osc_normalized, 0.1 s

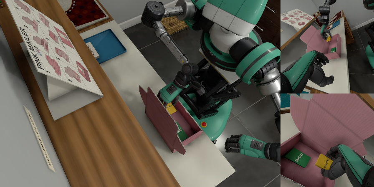R 485 116 916, 0 7 -100, 100 0 0, 40, tips 15 18 124, 21 72 126, 4 73 124, -12 72 122, -27 69 109. L 372 431 968, 9 -15 -98, -48 86 -18, 47, tips 15 -16 124, 21 -78 125, 4 -78 125, -13 -78 121, -28 -81 109. Base. Camera 869 471 1884, -27 -43 -86, -85 52 1

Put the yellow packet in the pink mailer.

[0.004, -0.004, -0.121, 0.000, 0.000, 0.000, 0.48, 0.000, 0.000, 0.000, 0.000, 0.000, 0.000, 0.000, 0.000, 0.000, 0.000, 0.000, 0.000, 0.000, 0.000, 0.000, 0.000, 0.000, 0.000, 0.000, 0.000, 0.000, 0.02, 0.000, 0.000, 0.000, 0.000, 0.000, 0.000, 0.000, 0.000, 0.000, 0.000, 0.000, 0.000, 0.000, 0.000, 0.000, 0.000, 0.000, 0.000]
